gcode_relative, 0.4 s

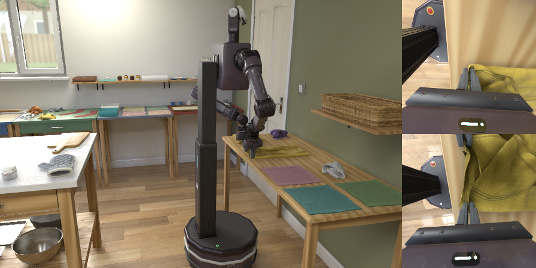R 181 -76 18, 9 18 -98, 100 -1 9, 4. L 186 59 18, 9 -18 -98, 100 2 8, 5. Base. Camera -531 -1784 676, 20 94 -27, 98 -21 0

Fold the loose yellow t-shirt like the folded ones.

T1 G91 G1 X3.4 Y0.6 Z11.6 A-0.2 B0.5 C-0.1 S5.0
T2 G91 G1 X2.6 Y0.4 Z10.4 A0.0 B0.0 C0.0 S6.2
